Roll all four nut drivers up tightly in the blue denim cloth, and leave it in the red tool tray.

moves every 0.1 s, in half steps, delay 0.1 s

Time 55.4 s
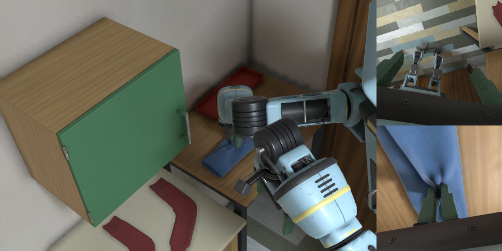C543 R512806544500600500573500431009e519711479 L525715407500600501467500595110e567693351

R493502508
R493500508
R491500509
R493500508500500500505
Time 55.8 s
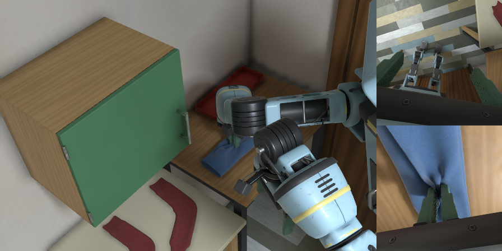C543 R511807546500600500573500431009e519712481 L525715407500600501467500595110e567693351

R495496504
R496492502500500500517
R498488501
R498486501501500502512
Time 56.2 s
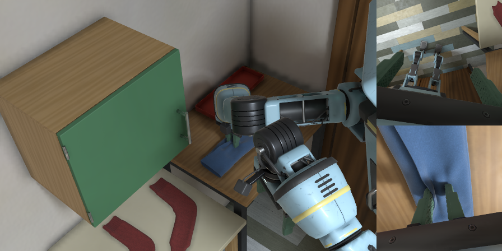C543 R510806547500600500573500431026e519712482 L525715407500600501467500595110e567693351

R498482501
R497480503
R497482503
R496486502
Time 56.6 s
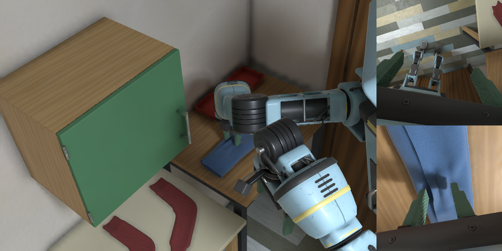C543 R509802547500600500573500431038e519709481 L525715407500600501467500595110e567693351

hold
R498498501
hold
hold
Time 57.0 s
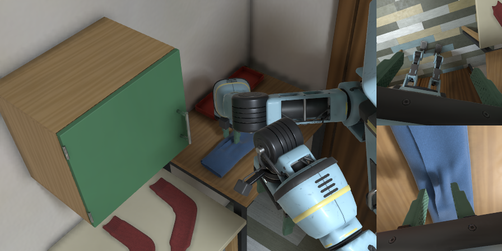C543 R509800548500600500573500431038e519708481 L525715407500600501467500595110e567693351

R494510505496500495492
R488518512495500494500
R490524511496500495500
R497526503
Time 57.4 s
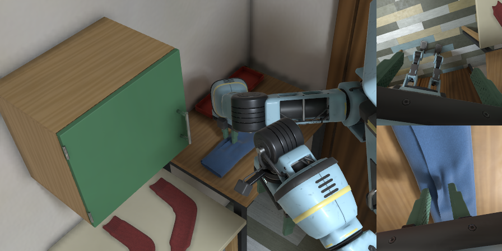C543 R508802549502600498573497431030e519710484 L525715407500600501467500595110e567693351

R500526500
R499520498
R500512500
R500506500
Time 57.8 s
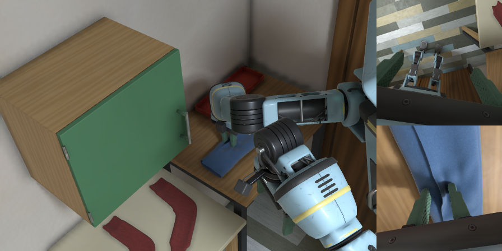C543 R507807549503600497573496431030e519714486 L525715407500600501467500595110e567693351

hold
hold
hold
hold
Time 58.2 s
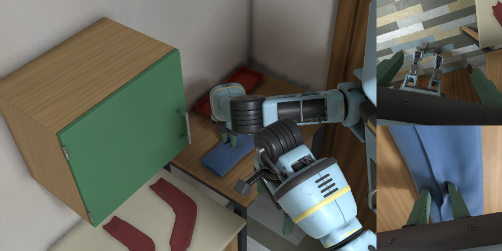C543 R507808550503600497573496431030e518715486 L525715407500600501467500595110e567693351

hold
R501502497500500500493
R503502497500498500490
R503502497500498500490
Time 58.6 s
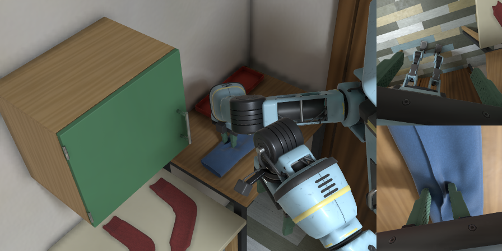C543 R507808549503600497573496431030e518714486 L525715407500600501467500595110e567693351

R503502497500500500490
R502502495500500500490
R505502496500500500497
R505502496
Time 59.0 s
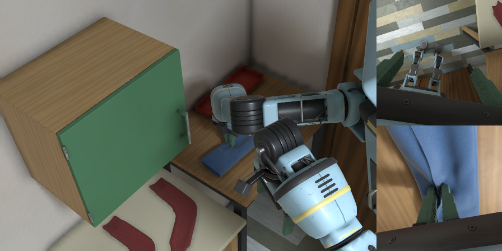C543 R508808549503600497573496432010e519714485 L525715407500600501467500595110e567693351

R505502498
R504500498
R503500497500500500495
hold
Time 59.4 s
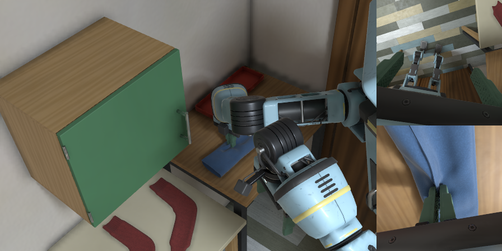C543 R509808548503600497573496432005e519714484 L525715407500600501467500595110e567693351

R502500499
R502500499
hold
hold
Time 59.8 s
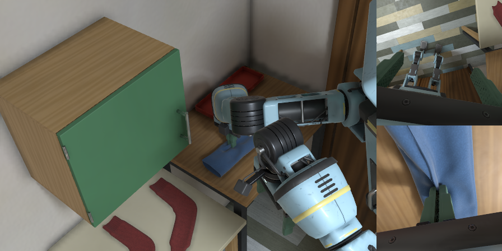C543 R509808547503600497573496432003e519714484 L525715407500600501467500595110e567693351

hold
hold
R502488499503500501500
R503478497
R503472497502500504500
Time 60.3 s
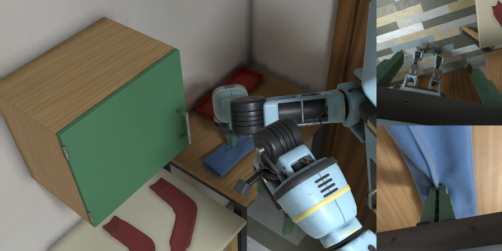C543 R509807547503600498573496432003e519713483 L525715407500600501467500595110e567693351

R503470497502500504500
R505472496503500503500
R503474497
R502484499
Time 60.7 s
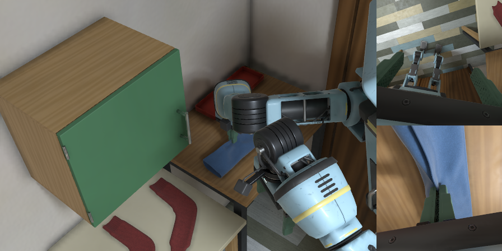C543 R510801546500600500573499432003e520708480 L525715407500600501467500595110e567693351

hold
R500500500
hold
R500498500
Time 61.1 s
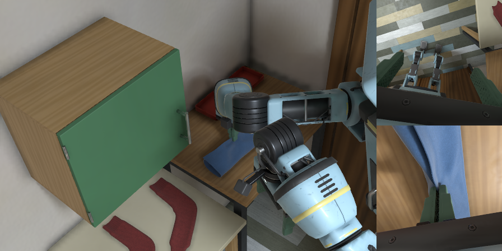C543 R510799546500600500573500432003e520707479 L525715407500600501467500595110e567693351

R503490497
R506480493
R506474493
R506472495e506474493
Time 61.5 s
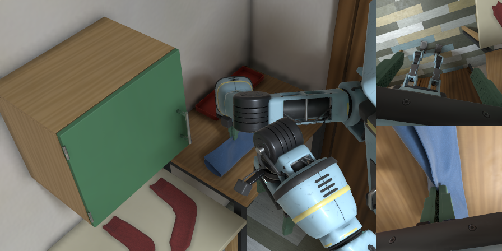C543 R511796545500600500573500432003e520705478 L525715407500600501467500595110e567693351

R505466496
R504456498
R503452503
R499452512
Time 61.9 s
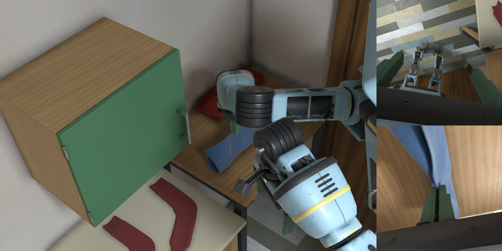C543 R512788545500600500573500432003e521700476 L525715407500600500467500595110e567693351

R499462536503500501500
R499476562503500503500
R499488575504500505500
R499494580504500505500
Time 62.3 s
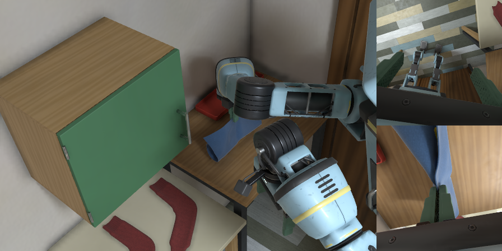C543 R512781554499600501573502432003e521696481 L525715407500600501467500595110e567693351

R499498580504498505500
R500498577504498505500
R500498577505500506500
R499498580505500506500
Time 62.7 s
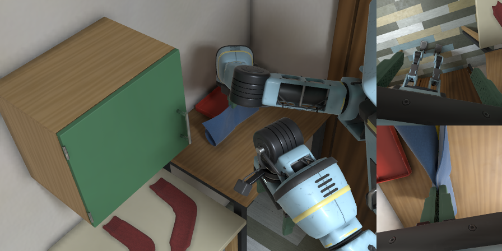C543 R512781572496600504573506432003e520699495 L525715407500600501467500595110e567693351

R499498580504500505500
R498498578504500505500
R498498578506498504500
R500496579506498504500
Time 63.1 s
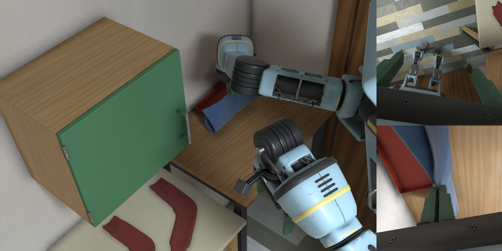C543 R512781589492599507573510433003e521702510 L525715407500600501467500595110e567693351

R500496579504500505500
R498498578505500506500
R498498578505500506500
R500498577504500505500
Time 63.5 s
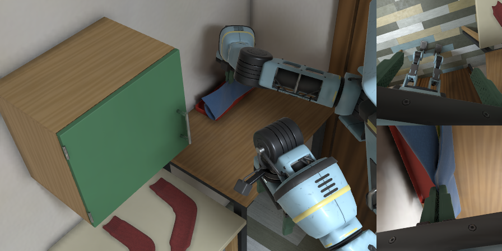C543 R512781606489599510573515434003e526706525 L525715407500600501467500595110e567693351

R499498571504498505500
R499496560504500505500
R499496547504500505500
R499498536
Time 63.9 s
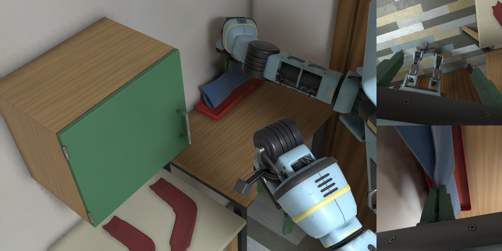C543 R512781621487598512573518434003e533710539 L525715407500600501467500595110e567693351

R500498520
hold
hold
hold
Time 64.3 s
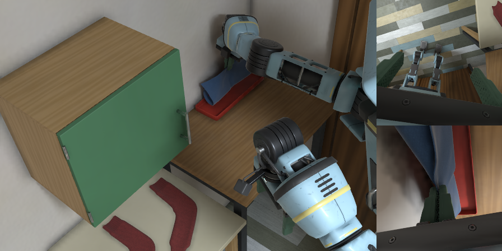C543 R512781625486598513573519434003e536712543 L525715407500600501467500595110e567693351

hold
hold
hold
hold
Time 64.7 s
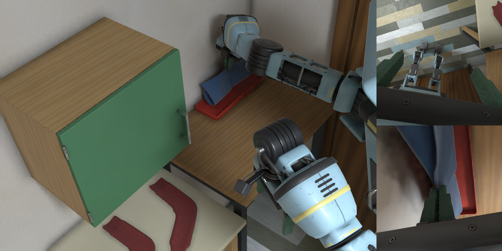C543 R512781625486598513573519434003e536712543 L525715407500600501467500595110e567693351

hold
hold
hold
hold
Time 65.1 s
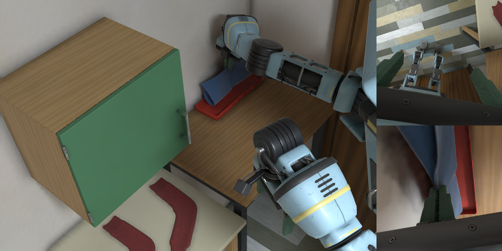C543 R512781625486598513573519434003e536712543 L525715407500600501467500595110e567693351

hold
hold
hold
hold
